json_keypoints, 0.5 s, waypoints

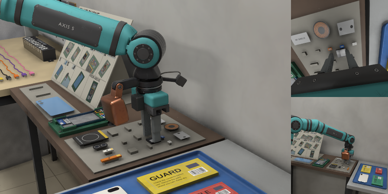R 492 -629 23, 0 0 -100, -27 -96 0, 38. Camera -235 -1386 504, 64 68 -34, 71 -70 -6
{"arm": {"points": [492.3, -628.2, 142.9, 499.7, -600.9, 22.8, 484.3, -656.4, 23.0]}}

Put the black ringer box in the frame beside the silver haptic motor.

{"arm": {"points": [490.1, -633.6, 142.6, 497.6, -606.3, 22.4, 482.7, -661.9, 22.7]}}
